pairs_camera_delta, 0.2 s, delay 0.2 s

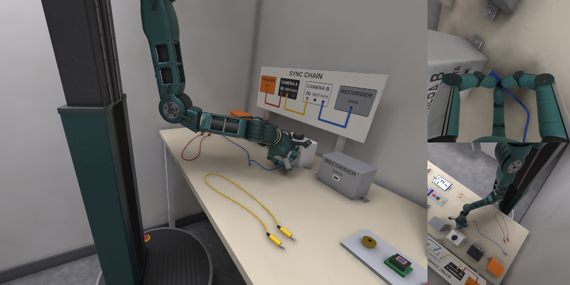R 283 89 756, 42 72 55, -79 59 -17, 12, tips 0 -14 136, 12 7 137, -13 7 138. Base. Camera 377, 4 -92 -38

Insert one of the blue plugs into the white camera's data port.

position x=+0 y=+0 z=+0 grip=-7 thumb thumb_x=+0 thumb_y=+2 thumb_z=-1 index index_x=-3 index_y=-2 index_z=-2 middle middle_x=+4 middle_y=-2 middle_z=-3 | base forward=+0 left=+0 turn_left=+0.0
